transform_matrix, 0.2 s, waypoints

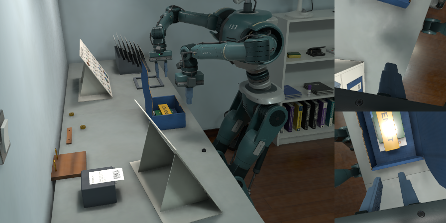R 423 -122 187, 0 20 -98, 100 -3 0, 30. L 384 252 186, 3 0 -100, -100 0 -3, 0. Base. Camera 768 1681 786, -18 -90 -40, -98 21 -4
right matrix: 0.030 1.000 0.004 0.423 0.979 -0.030 0.201 -0.122 0.202 -0.002 -0.979 0.187; gripper: 0.030
left matrix: 0.002 -1.000 0.030 0.384 -1.000 -0.002 0.003 0.252 -0.003 -0.030 -1.000 0.186; gripper: 0.000
base: 0.000 0.000 0.000

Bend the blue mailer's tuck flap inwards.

right matrix: 0.016 1.000 0.011 0.461 0.973 -0.018 0.230 -0.177 0.230 0.007 -0.973 0.228
left matrix: -0.006 -0.997 0.075 0.414 -1.000 0.006 0.003 0.166 -0.003 -0.075 -0.997 0.231
